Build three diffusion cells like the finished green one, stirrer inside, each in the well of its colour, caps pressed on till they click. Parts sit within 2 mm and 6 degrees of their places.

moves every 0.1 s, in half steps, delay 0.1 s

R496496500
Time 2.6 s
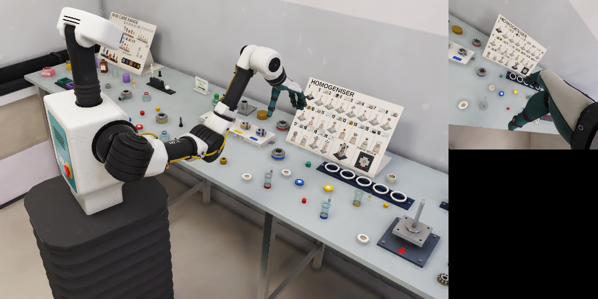C533 R559662563500600500581500559096t515488623i521606624m504606625r487607622l472604602e495673526

hold
Ri501500500r500489501l500498501
Ri502500500m501500500r500458494l502476507
Ri502500500m502500500r502437467l506446496
Rm502500500r503450448l507440468
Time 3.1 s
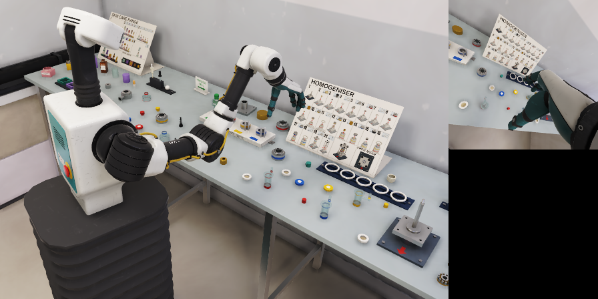C533 R559662563500600500581500559096t515488623i523605624m505606625r487576620l473588608e495673526

Rl505462455
Rl501489465
Rl500500486
Rt500501500i500499500m500499500r500501495l500501494
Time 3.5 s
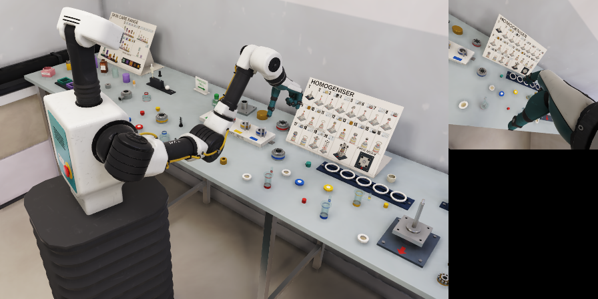C533 R559662563500600500581500559096t515488623i523606624m506606625r490539571l478538564e495673526

R503508493500504500500t500512501i500485501m500488500
R513524480502512503500
R523544462502522506500t500514501i501487500m500488500
R532558446501530509500t500512500i501489500m500488500
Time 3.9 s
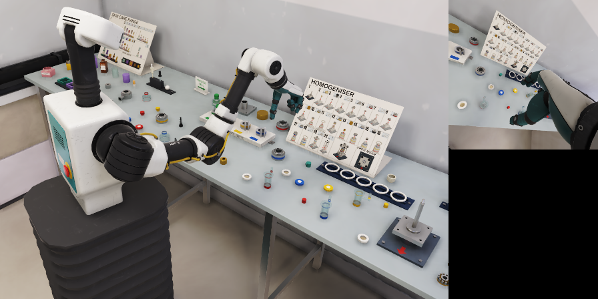C533 R561665561498600501583501555080t515499624i523591625m506595625r490540566l478539560e495675525

R534572434501534509500t500513500i500488500m500488500
R536578425502538511500t500511500i500495500m500488500
R534584415501542509500t500504500i500496500m500495500
R533588406498546508500t500503500m500496500
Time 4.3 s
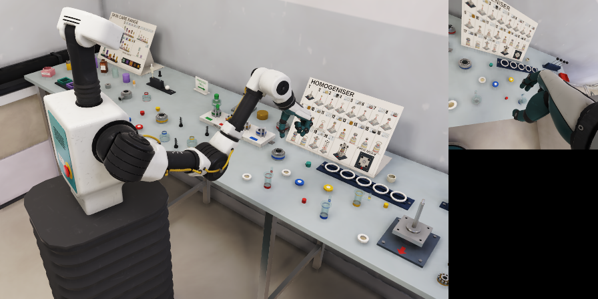C533 R567679548492600503593506535053t515513624i524581625m506581625r490540566l478539560e498684517

R530592394497548507500t500502500i500497500r500500499
R527592386498550504500t500510499i499494499m500495499r500500497l501501498
R522588382497550502500t500503500i500498500m500498500r500500499l500501500
R516578383496546500500t500498500i500502500m500501500r500500501
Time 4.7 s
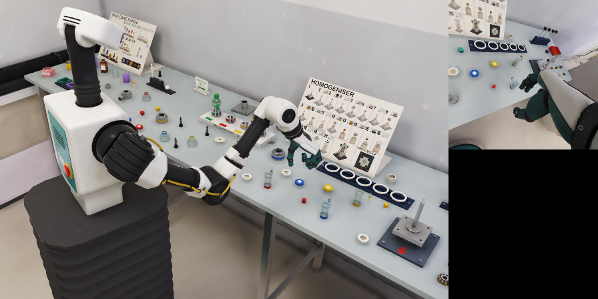C533 R573697528490599505599510504042t515519624i523575625m506577625r490540565l479539559e499697503

R511568387494544499500l500500501
R506562387493542497500t500497500i500502500
R502554392494538494500
R498544400493534493500
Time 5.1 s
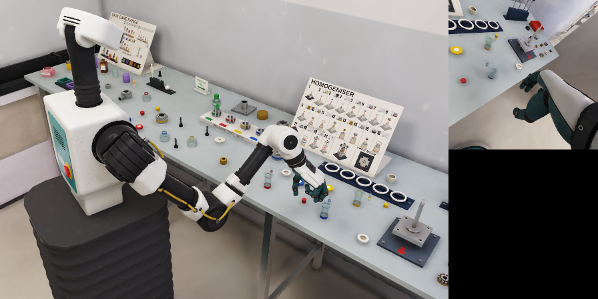C533 R576711506492600505596509475048t515515624i524578625m506579625r490540566l479539560e498707486

R496534412493530493500
R495528421493528493500
R495522432493524493500
R495514444496518493500
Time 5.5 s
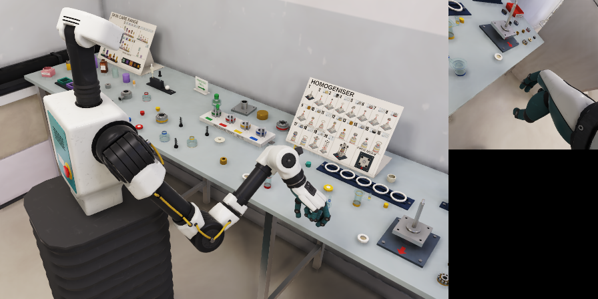C533 R576718489497600502590503456048t515515624i524578625m506579625r490540566l479539560e496713471

R495506463497512495500
hold
hold
hold
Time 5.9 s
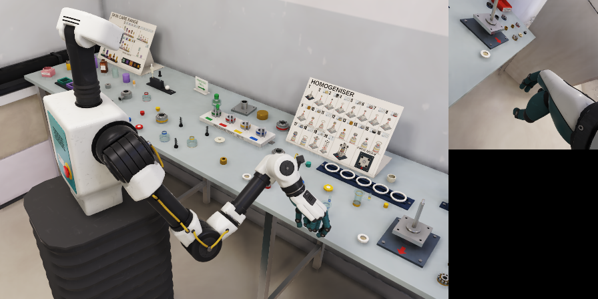C533 R576720483500600501587500450048t515515624i524578625m506579625r490540566l479539560e494715464

hold
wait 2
R496494500
hold
hold
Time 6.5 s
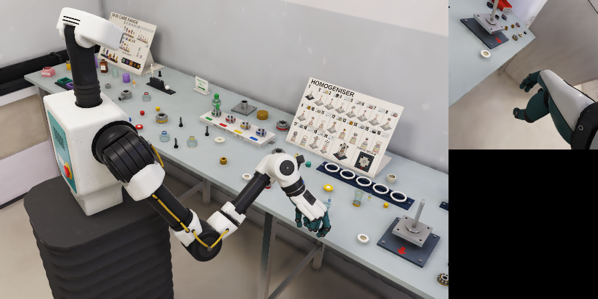C533 R576719483500600500587500450048t515515624i524578625m506579625r490540566l479539560e494715464

hold
B501501501
B504507510
B511518525
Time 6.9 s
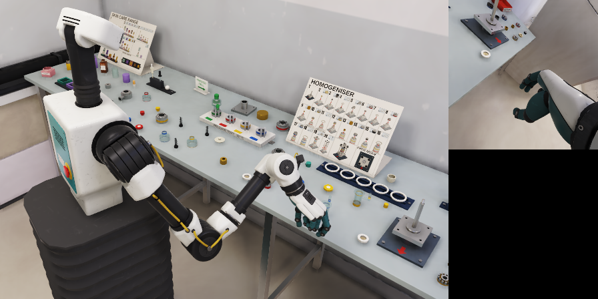C533 R575719483500600500587500450048t515515624i524578625m506579625r490540566l479539560e494715465

B518532542
B524543555
B527551566
B529555573
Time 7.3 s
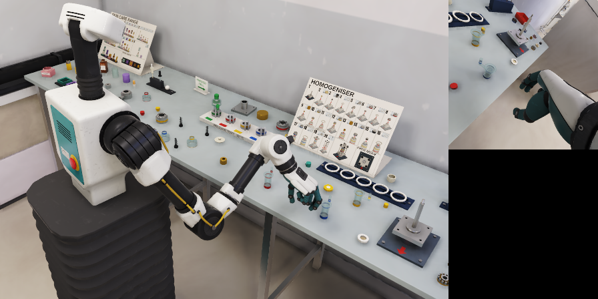C533 R573719518500600501592500462048t515515624i524578625m506579625r490540566l479539560e495715486

B530556574
B528553570
B525547562
B520537550
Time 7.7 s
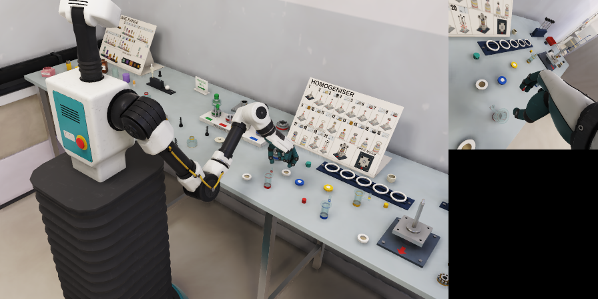C533 R561719574500600500598500481048t515515624i524578625m506579625r490540566l479539560e491715525

B514525534
B507512517
hold
hold
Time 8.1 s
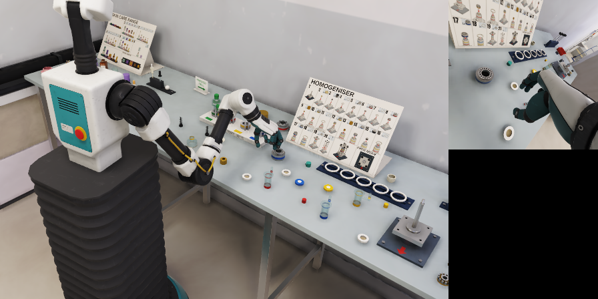C533 R552719596500600500599500490049t515515624i524578625m506579625r490540566l479539560e486715545

hold
hold
hold
hold
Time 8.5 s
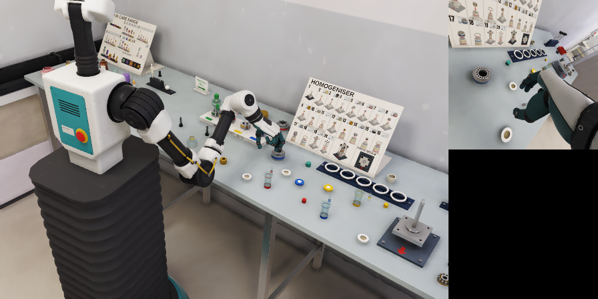C533 R553719595500600500599500489049t515515624i524578625m506579625r490540566l479539560e486715545

hold
hold
hold
hold
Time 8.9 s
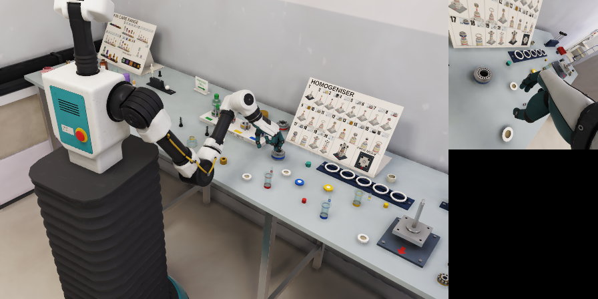C533 R553719595500600500599500489049t515515624i524578625m506579625r490540566l479539560e486715545

hold
R515496490500504500500
R537496476500512500500
R564496458500522500500
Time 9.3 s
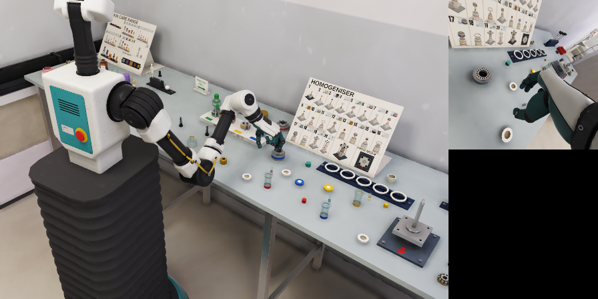C533 R555719594500600500599500488049t515515624i524578625m506579625r490540566l479539560e487714545

R579496448500530500500
R588494436500540498500
R586494428500546498500
R580494423500552498500
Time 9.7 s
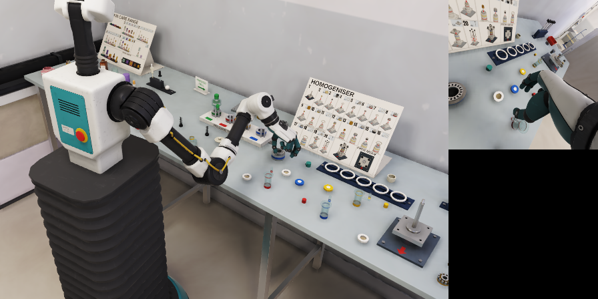C533 R570719584500600500595500467049t515515624i524578625m506579625r490540566l479539560e498709539

R573494420500554500500
R566494417500556500500
R562494414500556498500
R557494407500556498500
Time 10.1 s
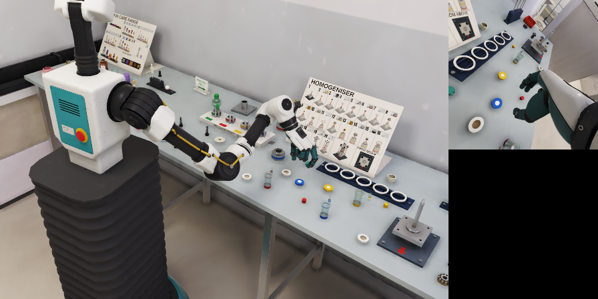C533 R586719567500600501574501433049t515515624i524578625m506579625r490540566l479539560e509699534

R550494402498554498500
R545494394498552500500
R540496391500550500500
R532500392500542500500
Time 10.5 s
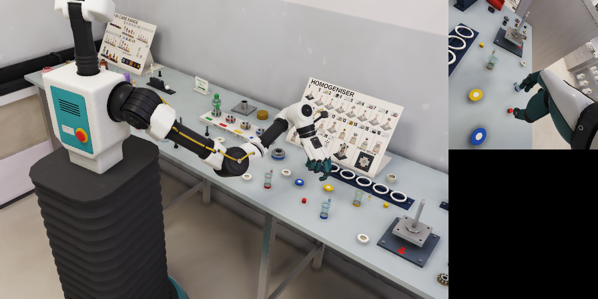C533 R594719550500600500551500414049t515515624i524578625m506579625r490540566l479539560e515694531

R526504401500534498500
R515512423498520498500
R506516447500512500500
R500512472500504500500
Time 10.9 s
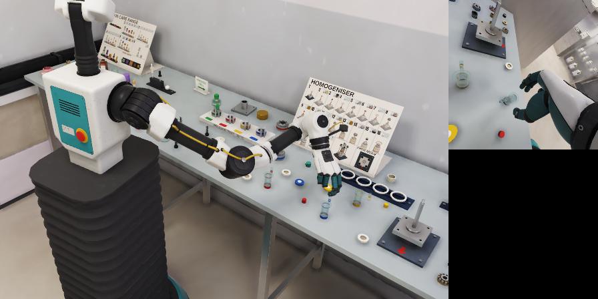C533 R600722532500600500532500405049t515515624i524578625m506579625r490540566l479539560e519688521

hold
hold
hold
R498508500
R498524500
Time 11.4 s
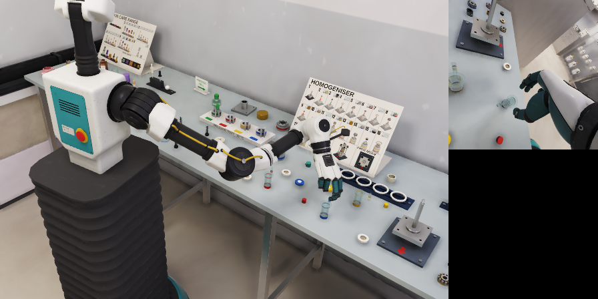C533 R600722531500600500531500405049t515515624i524578625m506579625r490540566l479539560e519688520

R498544500
R498554500500498500500
R496560501
R496556499
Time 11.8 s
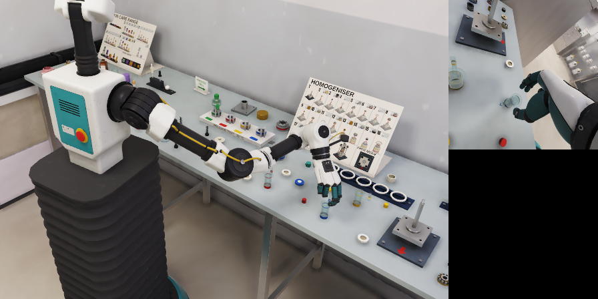C533 R600730531500600500532500405049t515515624i524578625m506579625r490540566l479539560e517690522

R496544499
R498528498
R498512500
hold
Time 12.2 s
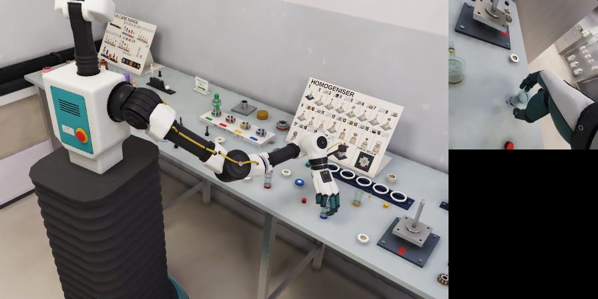C533 R600739531500600500532500405049t515515624i524578625m506579625r490540566l479539560e516693524

hold
hold
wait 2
Rt500505500i500495500m500495500
hold
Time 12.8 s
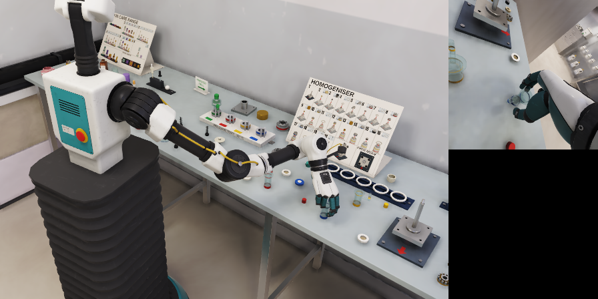C533 R600740531500600500532500405048t515515624i524578625m506579625r490540566l479539560e515693524

Rt500505500i500495500m500495500
Rt500504500i500495500m500495500
Rt500504500i500496500m500495500
Rt500504500i500495500m500495500
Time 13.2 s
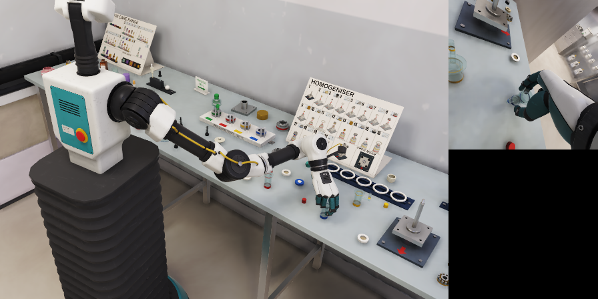C533 R600740531500600500532500405034t515522624i524570625m506571625r490540566l479539560e515693524

Rt500504500i500496500m500495500
Rt500504500i500496500m500495500
Rt500504500i500495500m500495500
Rt500504500m500495500
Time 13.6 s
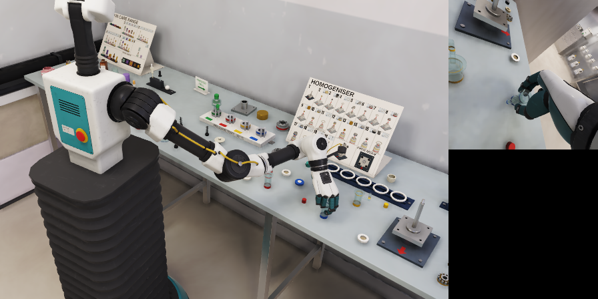C533 R600740531500600500532500405025t515526624i524566625m506565625r490540566l479539560e515693524

Rt499500500i500495500m501500500
Ri500495500
Rt500504499i500499500m500497499
Rt501510498i499499499m499495498r500500499l500500499
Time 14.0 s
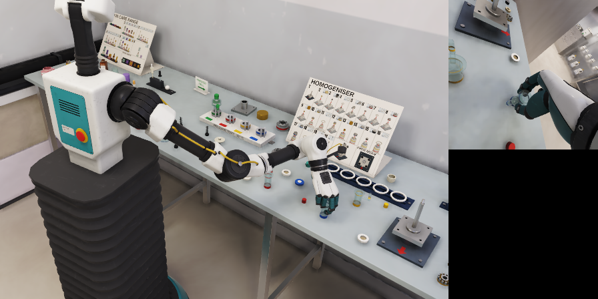C533 R600740531500600500532500405023t514526625i524562626m507565626r490540566l479539560e515693524

Rr500500497l501500497
Ri499497499
R494486503500496500500t501508498i500496499m500495499r500500497l501500497
R493468507500492500500r500500497l500500498
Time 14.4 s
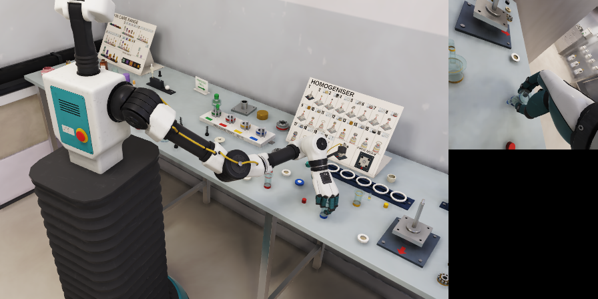C533 R600740531500600500532500405021t515528624i523563625m506564625r490540563l479539557e515693524

R489452520500480498500t501508498m500495498r500500497l500500498
R484444539500464498500r500500497l500500498
R476448554500446500500r500500497l500501498
R473454565500436502500
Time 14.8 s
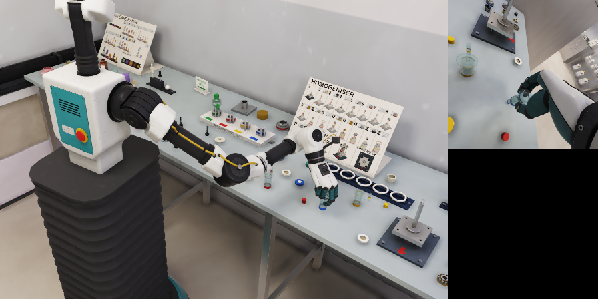C533 R598732536501600500547500412020t515528624i524563625m506564625r490540560l479540554e515693519

R473460565500430500500t500509498r500501498l500501498
R475462564500428500500t500510497i499495498m500494498l500501498
R475466562500426500500t501511497i499494498
R475466562500426502500r499501499l500501499
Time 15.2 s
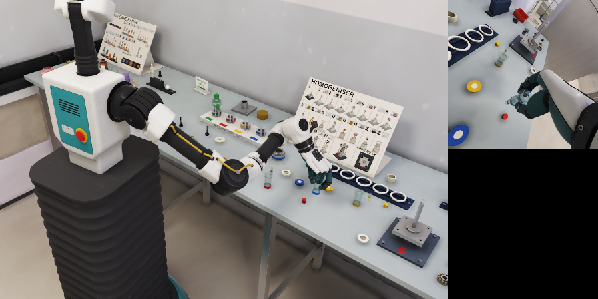C533 R594725548500600500581499442020t515528624i524562625m506563625r491541557l478541552e513693510

R475466562500426500500
R476464566502426500500r499501499
R476464566502428500500
R474464569500434502500
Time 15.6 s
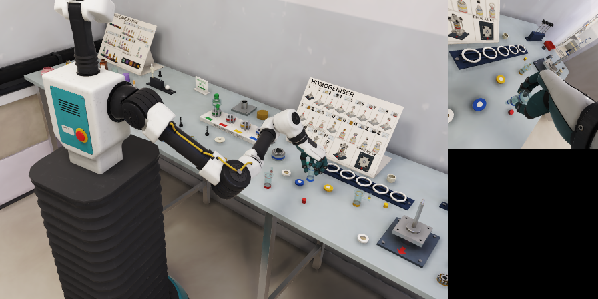C533 R589720560501600500599499486020t515528624i524562625m506563625r490542556l478542551e514689501

R475466564500444500500r500502499
R479468560502456500500
R484476543502472500500
R491486524502486500500t500508498i499497499m500495498
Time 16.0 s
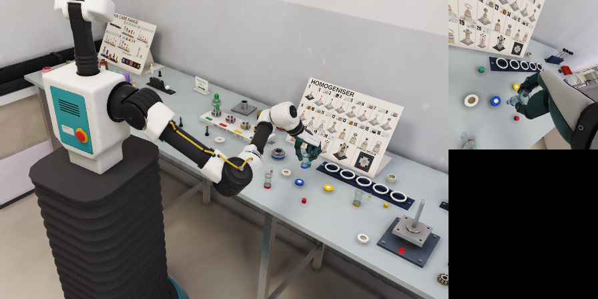C533 R585714571501600500598500521020t515528624i524562625m506563625r490543556l478542551e516686501

R495494507
R498496500
Ri499496499
hold
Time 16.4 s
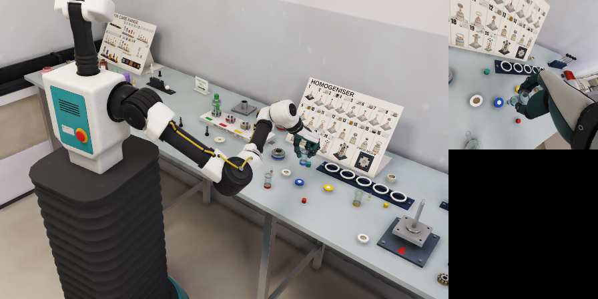C533 R585713573501600500597499524020t515528624i524563625m506563625r490543556l478542551e516687502

B499498505
B496493514
B493488526
B490482536
B488478546
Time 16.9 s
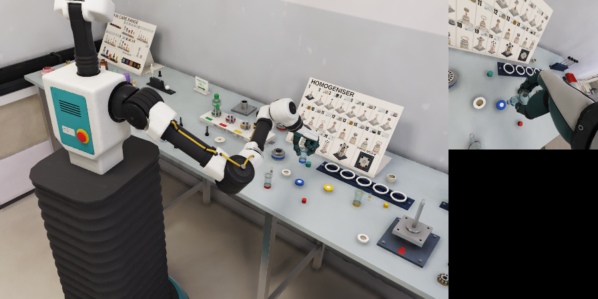C533 R585713578501600500596499528020t515528624i523563625m506563625r490543556l478542551e519687504

Rt501509498i499495499 B486473554
Rm500494498 B485470562
Rt501510498 B483466569
B482464575
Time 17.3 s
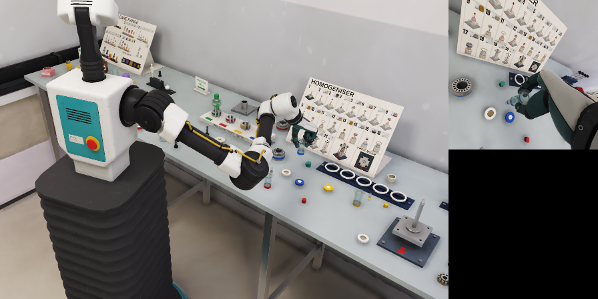C533 R585713593501600500591499542020t515528624i523562625m506563625r490543556l478542551e530687511

B481462579
B481460582
B480460582
B480459583
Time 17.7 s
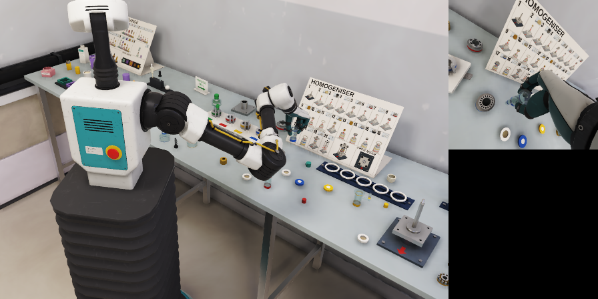C533 R580713617500600500580499561020t515528624i523562625m506563625r490543556l478542551e545687525

B481461580
B481461578
B482464573
B484468566
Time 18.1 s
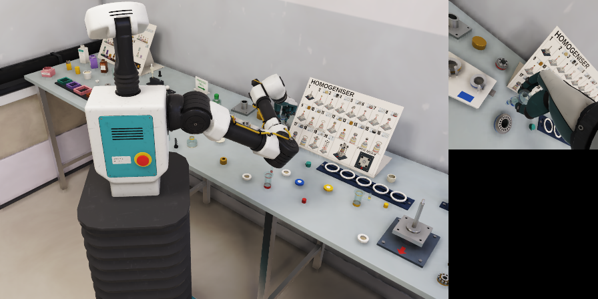C533 R569713640500600501563499577020t515528624i523562625m506563625r490543556l478542551e556687542

B486472559
B487476550
B489480542
B492485531
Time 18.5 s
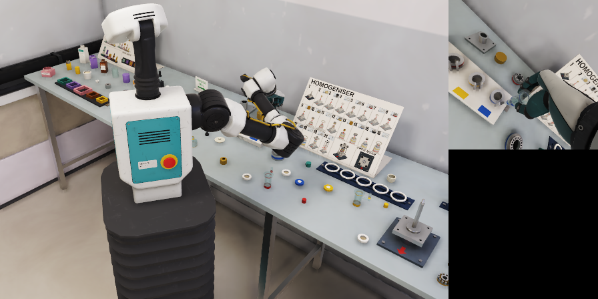C533 R557713657500600501548499588020t515528624i523562625m506563625r490543556l478542551e563687559

B495490521
B497495510
hold
hold
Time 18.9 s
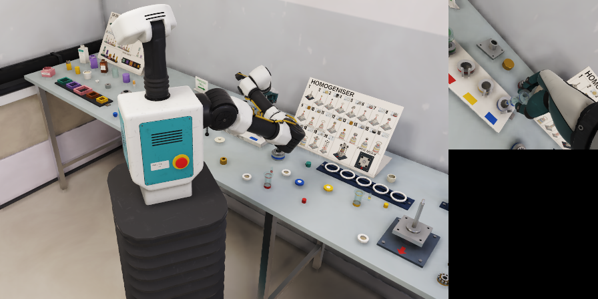C533 R553713661500600501543499590020t515528624i523562625m506563625r490543556l478542551e564687563

hold
hold
R500486500500486500500
R500478500500470500500
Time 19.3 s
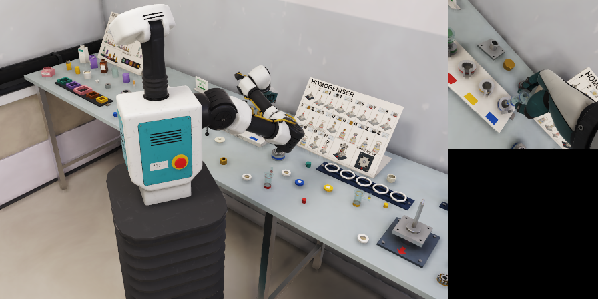C533 R553713661500600501543499590020t515528624i523562625m506563625r490543556l478542551e565686562

R500476500500452500500
R499490499500438500500t500511497i499494498
R499502499500430500500
R497514500501430501500
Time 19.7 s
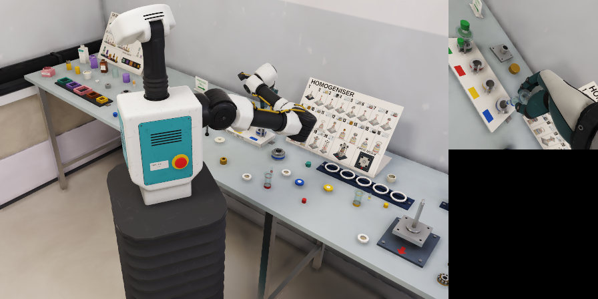C533 R553711661501600500517500598020t515528624i523562625m506563625r490543556l478542551e574671559

R499518501500432503500
R500518503500432503500
R499516501500432500500
R499516499500430500500
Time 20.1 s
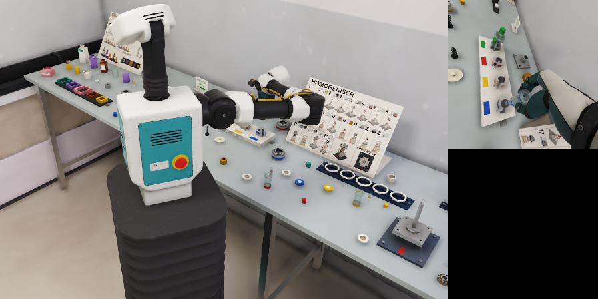C533 R554714661500600500473500596020t514528624i523562625m506563625r490543556l478542551e578660559

R497516497500426500500
R497518497500424500500
R496522499501426499500
R496528499501440499500
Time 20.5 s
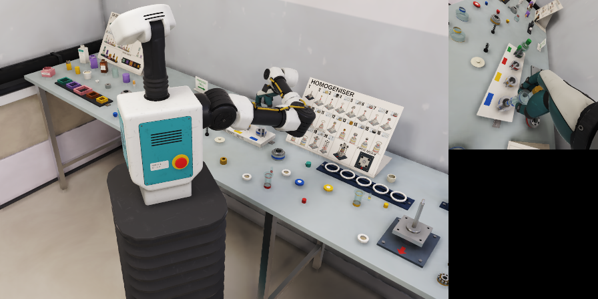C533 R554719662500600500429500570020t514528624i523562625m506563625r490543556l478542551e567676568

R496532499500460500500
R497526497500480500500
hold
R500498494501498499500
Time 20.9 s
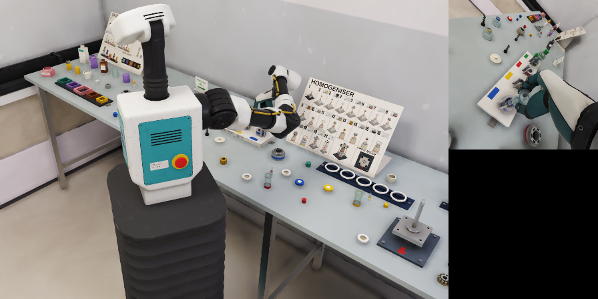C533 R553725662499600500414499551020t514528624i523562625m506563625r490543556l478542551e560680574

hold
hold
R499496499
hold
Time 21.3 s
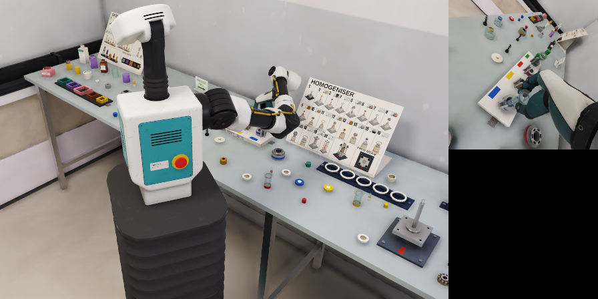C533 R553725662500600500414499550020t514528624i523562625m506563625r490543556l478542551e560680574

R497502497500502500500
R495514493500508500500
R495526493
R497536494500506500500t502511497m500493497
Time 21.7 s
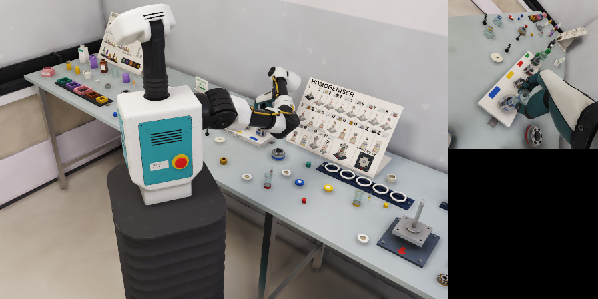C533 R553726662500600500414500552020t514528624i523562625m506563625r490543556l478542551e561680573

R499538499
R497536497
R500522497
R498508496
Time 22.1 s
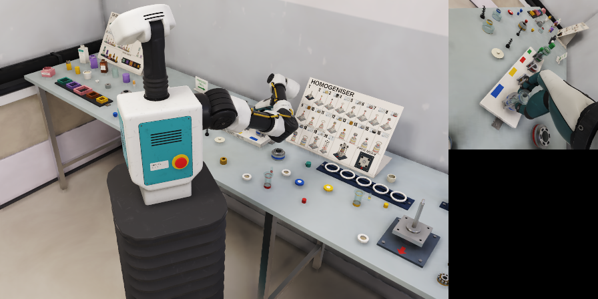C533 R553733662499600500416499554020t515528624i523562625m507563625r490543556l478542551e559683573

hold
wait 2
Rt501508499i500496499m500496499
Rt500502500i500499500m500499500
R499494499t500499500i500501500m500501500
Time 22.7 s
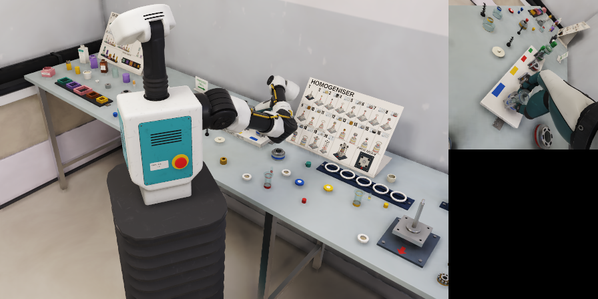C533 R553735661499600500416499554021t515527625i524562625m507563625r490543556l478542551e559684573

Rt500497500i499503500m500503500
Rt500495500i500507500m500506500
R498494496t500487500i500516500m500515500r500499502l500500503
Rt500491500i500512500m500512500r500498506l501498505
